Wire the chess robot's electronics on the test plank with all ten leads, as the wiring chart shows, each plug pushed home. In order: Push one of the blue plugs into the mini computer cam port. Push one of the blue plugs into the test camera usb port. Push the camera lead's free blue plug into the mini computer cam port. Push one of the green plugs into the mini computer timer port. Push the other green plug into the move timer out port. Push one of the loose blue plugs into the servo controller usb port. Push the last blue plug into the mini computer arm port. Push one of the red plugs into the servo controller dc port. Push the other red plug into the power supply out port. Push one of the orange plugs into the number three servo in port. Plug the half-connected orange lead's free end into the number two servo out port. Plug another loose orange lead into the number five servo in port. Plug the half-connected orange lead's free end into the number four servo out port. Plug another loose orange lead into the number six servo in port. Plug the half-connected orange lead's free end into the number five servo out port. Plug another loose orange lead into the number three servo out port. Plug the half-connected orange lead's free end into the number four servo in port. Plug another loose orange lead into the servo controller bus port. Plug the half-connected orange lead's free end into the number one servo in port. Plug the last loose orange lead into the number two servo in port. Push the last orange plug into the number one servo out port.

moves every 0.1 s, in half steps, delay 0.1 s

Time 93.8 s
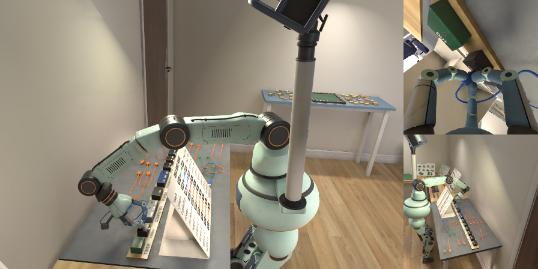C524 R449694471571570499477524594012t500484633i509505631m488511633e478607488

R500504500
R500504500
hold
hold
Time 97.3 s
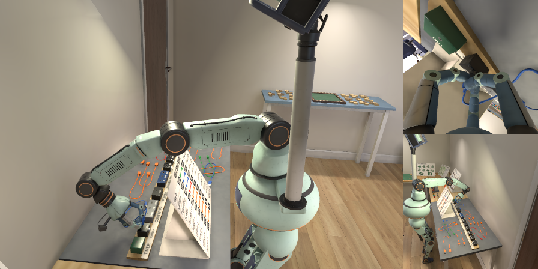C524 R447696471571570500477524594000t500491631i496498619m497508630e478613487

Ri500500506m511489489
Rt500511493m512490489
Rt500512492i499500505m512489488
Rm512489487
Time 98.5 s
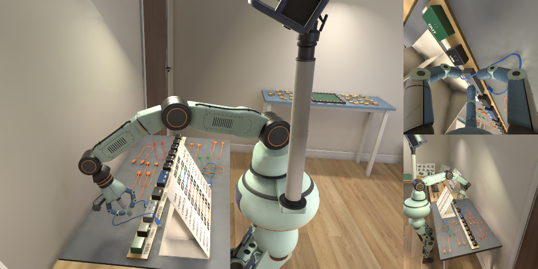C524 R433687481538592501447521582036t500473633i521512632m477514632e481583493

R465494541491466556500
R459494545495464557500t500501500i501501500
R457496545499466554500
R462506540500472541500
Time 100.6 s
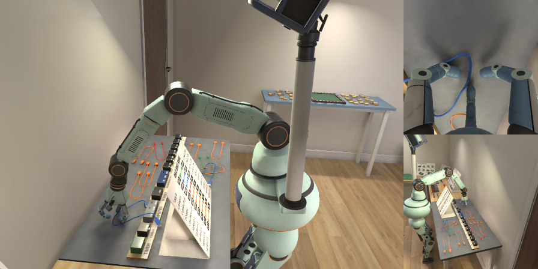C524 R417706494486599501419488558038t500473633i523514633m477514632e482579499

Rt500505500m504497500
Rt500503500i495497500m505497500
Rt500503500i495497500m505497500
Rt500503500i495497500m505497500
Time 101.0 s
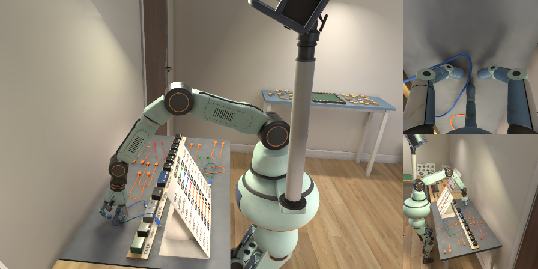C524 R416706494486599501419488558025t500479633i517510633m482510633e482579499

Rt500504500i495497500m505497500
Rt500504500i495497500m505497500
Rt500504500i495497500m505497500
Rt500505499i495497499m505497499
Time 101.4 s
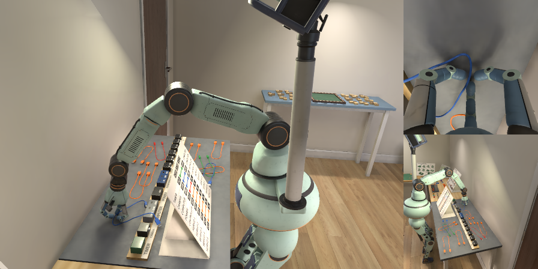C524 R416706494486599501419488558013t500484633i512507633m488507633e482579499

Rt500505499i495497499m505497499
Rt500505500i495497500m505497500
Rt500504500i496498500m504498500
Rt500505500i497498500m504498500
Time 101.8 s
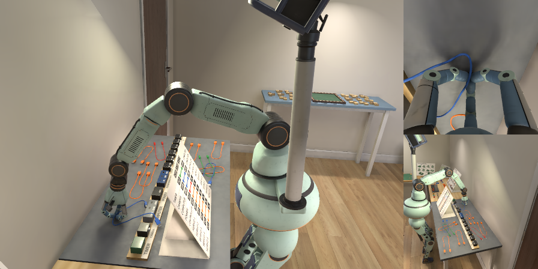C524 R416706494486599501419488558001t500489633i507503633m493504633e482579499

Rt500505500
Rt500503500i498499499m502499499
Rt500503498i494497496m506497496
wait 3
R504476499
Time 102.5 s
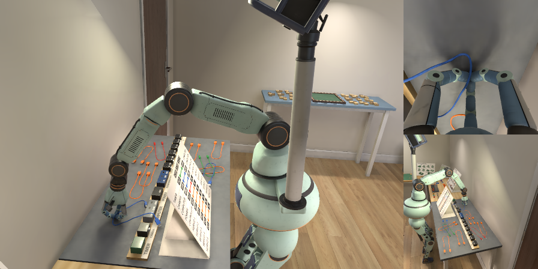C524 R416706494486599501419488558000t500492633i506503634m493503634e482579499

R506450501
R509430502t500504497i493497495m507496495
R513422501500496500500t500506496i490495493m510495493
R515420501504474499500t500506495i489495492m510494492
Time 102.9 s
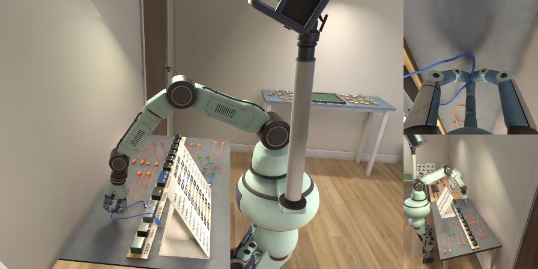C524 R418695495486599501419487557000t500492633i506503634m494503634e486568500

R517422502508452498500
R521426503510440498500t500506496
R523428503510436498500
R523428503509434496500
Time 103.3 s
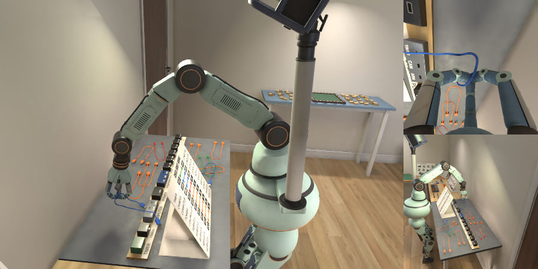C524 R422678495485599502404485524000t500492633i505503633m494503634e494555500

R521430503507436496500
R520428506508436498500
R516426506510436498500
R512428505510436498500
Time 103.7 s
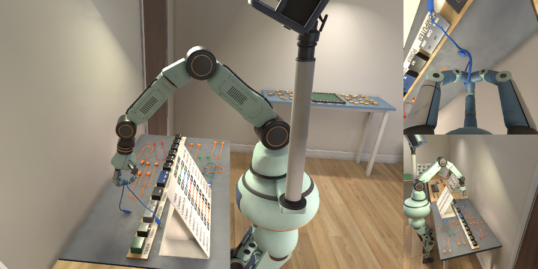C524 R427662496486599501404486475000t500493633i505503633m494502634e503544501

R507426504508436498500
R504424507508436498500
R498426509510436498500
R492428510510436498500
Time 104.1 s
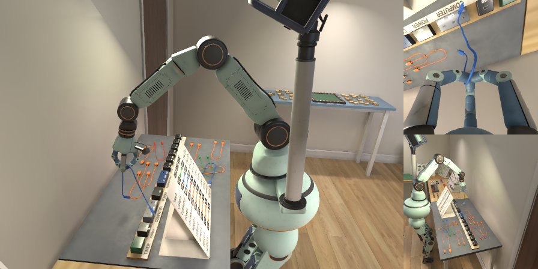C524 R429646497486599501427490432000t500493633i505503633m494502634e511537503

R485434516510436498500
R468452528508436498500
R454474538508438498500
R456490537508448500500
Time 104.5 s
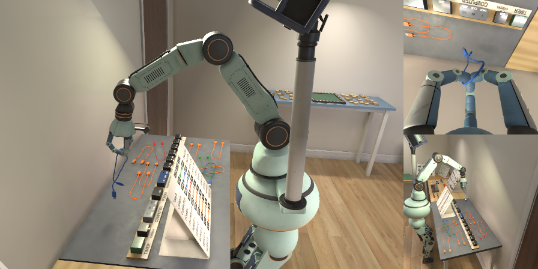C524 R424634502486599501467496406000t500493633i505503633m494502634e510537505

R464498529506460501500
R481500515504478499500
hold
R500500500500500502500
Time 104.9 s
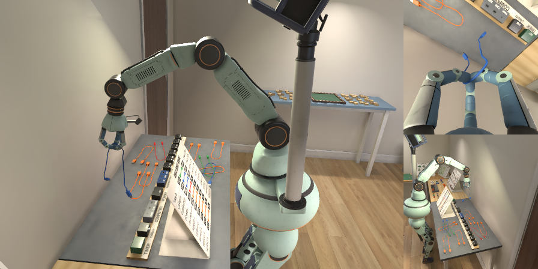C524 R418633507487599501491500400000t500493633i505503633m494502634e507540507

hold
hold
hold
hold
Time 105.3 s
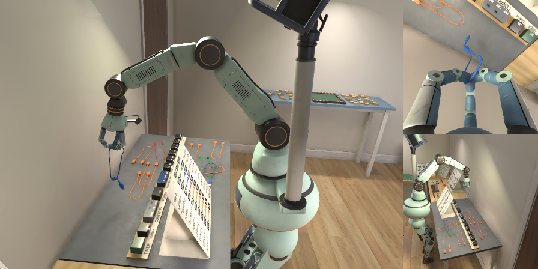C524 R418633507486599502491500400000t500493633i505503633m494502634e507540507

hold
hold
hold
hold
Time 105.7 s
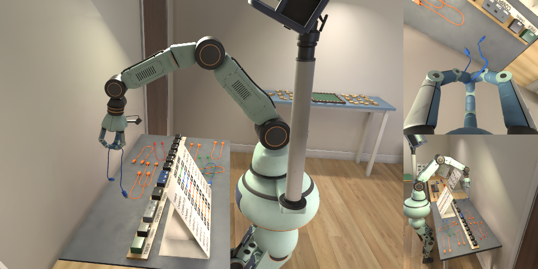C524 R418633507486599502491500400000t500493633i505503633m494502634e507540506

hold
hold
hold
hold
